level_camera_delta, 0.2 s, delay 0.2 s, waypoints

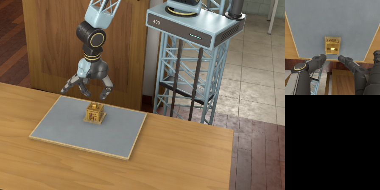R -128 879 1306, 4 99 13, -97 1 23, 36, tips 0 -32 176, 30 122 159, 0 28 178, -30 121 160. Camera 1005, 4 55 83, 100 -7 0

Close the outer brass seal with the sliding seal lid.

R504482510485500504499t500500500i500503498m500500500r500505496
